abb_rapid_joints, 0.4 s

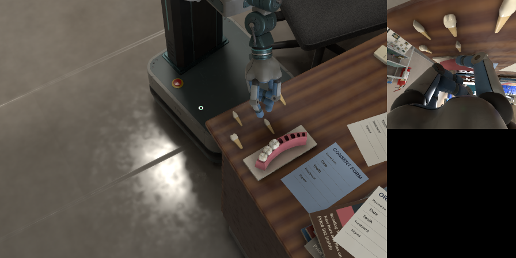R joints 89 -104 32 134 30 -14 -5, 472 -224 80, 54 -36 -76, 82 43 38, 0, tips 0 22 128, 26 0 158, 0 -18 96, -26 0 158. Torso joints 576. Base. Camera 1132 -944 1737, -39 27 -88, 62 78 -3
MoveAbsJ [88.9,-104.5,32.4,134.5,30.4,-13.7,-5.0], vmax, fine, tool0;
g_MoveTo 0.0;
Set_thumb [0.0,21.8,128.0];
Set_index [26.5,0.0,157.9];
Set_middle [0.0,-18.2,95.6];
Set_ring [-26.0,0.0,157.7];
Set_torso [576.4];
Set_base [0.0,0.0,0.0];

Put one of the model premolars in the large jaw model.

MoveAbsJ [99.6,-107.5,31.4,136.0,20.6,-21.9,2.8], vmax, fine, tool0;
Set_thumb [0.0,28.8,120.8];
Set_index [26.2,0.0,158.4];
Set_middle [0.0,-22.8,96.4];
Set_ring [-26.2,0.0,158.3];
